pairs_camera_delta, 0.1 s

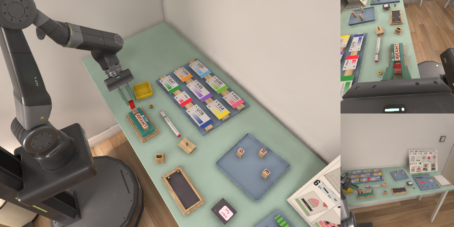R -164 -51 981, 45 88 17, -85 48 -23, 19. Base. Camera 1651, -11 -57 -81

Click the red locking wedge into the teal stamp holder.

position x=+2 y=+7 z=+10 grip=-6 | base forward=+0 left=+0 turn_left=+0.0
